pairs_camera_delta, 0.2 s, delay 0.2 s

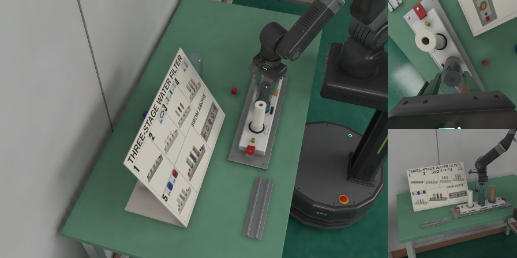R 253 -149 1488, 1 61 79, -74 -53 42, 55. Base. Camera 1248, -1 -61 -79

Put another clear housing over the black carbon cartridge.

position x=+0 y=+0 z=+0 rotation rx=+0.1 ry=+0.1 rz=+0.1 grip=+12 | base forward=+0 left=+0 turn_left=+0.0
